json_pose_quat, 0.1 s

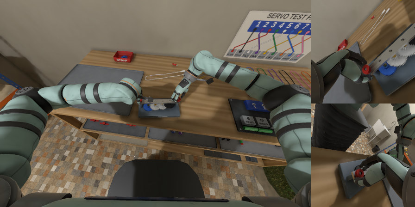R 477 -117 103, 0 0 -100, -57 82 0, 33, tips 13 17 105, 20 62 106, 5 62 106. L 467 91 102, -1 -1 -100, -100 -5 1, 33, tips 13 -16 105, 20 -62 106, 5 -62 105. Base. Head 1 48. Camera 141 1 548, 56 1 -83, 1 -100 0
{"right": {"position": [0.477, -0.117, 0.103], "rotation": [0.000, 0.297, -0.955, 0.001], "gripper": 0.033, "thumb": [0.013, 0.017, 0.105], "index": [0.020, 0.062, 0.106], "middle": [0.005, 0.062, 0.106]}, "left": {"position": [0.467, 0.091, 0.102], "rotation": [0.007, 0.725, -0.689, -0.001], "gripper": 0.033, "thumb": [0.013, -0.016, 0.105], "index": [0.020, -0.062, 0.106], "middle": [0.005, -0.062, 0.105]}, "base": [0.000, 0.000, 0.000], "head": [0.013, 0.837]}

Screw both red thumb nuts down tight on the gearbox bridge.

{"right": {"position": [0.477, -0.116, 0.103], "rotation": [0.000, 0.511, -0.859, 0.001], "gripper": 0.021, "thumb": [0.013, 0.023, 0.105], "index": [0.020, 0.056, 0.106], "middle": [0.005, 0.056, 0.106]}, "left": {"position": [0.468, 0.091, 0.103], "rotation": [0.002, 0.863, -0.505, 0.000], "gripper": 0.022, "thumb": [0.012, -0.022, 0.105], "index": [0.020, -0.056, 0.106], "middle": [0.006, -0.057, 0.105]}}
